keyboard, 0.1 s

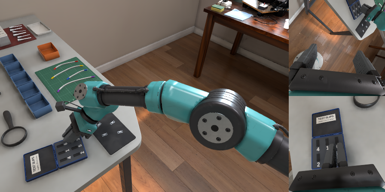R -249 602 417, -68 65 -35, -46 0 89, 7. L -72 392 56, -29 83 48, 33 -39 86, 94. Camera 643, 1 69 72, 100 -2 0

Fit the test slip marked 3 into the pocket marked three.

R> f2 x1
